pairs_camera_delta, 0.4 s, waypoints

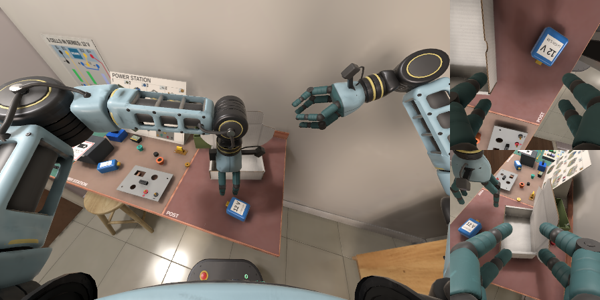R 218 -104 429, -82 27 51, 1 -88 47, 31, tips 19 -22 131, 19 25 131, -19 25 132, -19 -25 132. L 9 80 464, -1 65 76, 5 76 -64, 87, tips 19 52 131, 19 -52 131, -19 -52 131, -19 52 131. Base. Camera 1368, 0 -65 -76

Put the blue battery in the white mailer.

R: position x=+0 y=+0 z=+0 grip=-6 thumb thumb_x=+0 thumb_y=+2 thumb_z=+0 index index_x=+0 index_y=-5 index_z=+0 middle middle_x=+0 middle_y=-5 middle_z=+0 ring ring_x=+0 ring_y=+5 ring_z=+0 | L: position x=+41 y=+66 z=+3 rotation rx=-0.6 ry=+19.2 rz=+21.9 thumb thumb_x=+0 thumb_y=+0 thumb_z=+0 index index_x=+0 index_y=+0 index_z=+0 middle middle_x=+0 middle_y=+0 middle_z=+0 ring ring_x=+0 ring_y=+0 ring_z=+0 | base forward=+0 left=+0 turn_left=+0.0
